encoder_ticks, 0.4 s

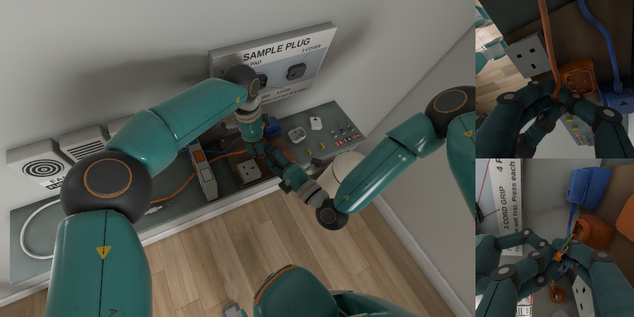R joints 91 49 -127 127 -29 -90 -57, 484 -125 83, 96 26 -13, -8 -21 -97, 0, tips 0 -8 145, 12 5 145, -12 13 147. L joints 105 18 -93 58 -59 69 32, 492 -103 84, -14 -24 -96, 92 -38 -4, 2, tips 0 12 145, 12 -5 147, -12 -9 146. Torso joints 482. Base. Camera 212 94 633, 43 -21 -88, -35 -93 5
3079,2601,600,3497,1716,1019,1396,0,0,-8,145,12,5,145,-12,13,147,3238,2251,992,2706,1377,2838,2413,2,0,12,145,12,-5,147,-12,-9,146,482,0,0,2048

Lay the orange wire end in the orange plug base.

3080,2601,601,3496,1716,1020,1397,22,0,-20,145,12,18,146,-12,21,146,3238,2251,992,2707,1377,2838,2413,0,0,-11,132,12,14,137,-12,6,138,482,0,0,2048
